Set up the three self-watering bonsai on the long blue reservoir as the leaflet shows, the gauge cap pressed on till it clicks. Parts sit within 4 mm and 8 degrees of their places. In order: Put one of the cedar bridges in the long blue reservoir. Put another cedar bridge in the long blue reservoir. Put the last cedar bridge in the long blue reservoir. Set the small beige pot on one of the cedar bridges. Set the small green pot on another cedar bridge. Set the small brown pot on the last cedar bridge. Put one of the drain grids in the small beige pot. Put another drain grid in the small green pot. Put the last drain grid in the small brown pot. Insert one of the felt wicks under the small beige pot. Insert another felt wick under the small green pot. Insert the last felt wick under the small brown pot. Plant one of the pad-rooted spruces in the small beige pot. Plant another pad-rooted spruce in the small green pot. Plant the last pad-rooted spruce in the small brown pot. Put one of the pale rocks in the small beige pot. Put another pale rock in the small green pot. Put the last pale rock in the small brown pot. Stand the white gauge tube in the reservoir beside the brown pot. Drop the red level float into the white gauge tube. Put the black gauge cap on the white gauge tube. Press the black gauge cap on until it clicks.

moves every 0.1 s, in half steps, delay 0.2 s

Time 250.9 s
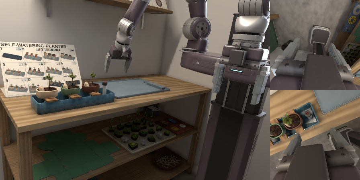C515 R478546499483592534590501543094e525434486 L567531374499600500435500576094e603421401

hold
hold
hold
hold
hold
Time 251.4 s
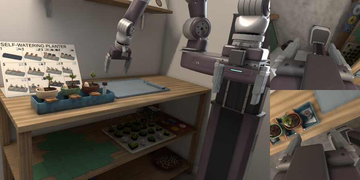C515 R478547499484593534590500543094e524434486 L567531374499600500435500576094e603421401

hold
hold
hold
hold
hold
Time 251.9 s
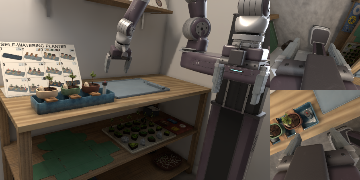C515 R478547499484593534590500543094e524434486 L567531374499600500435500576094e603421401

done
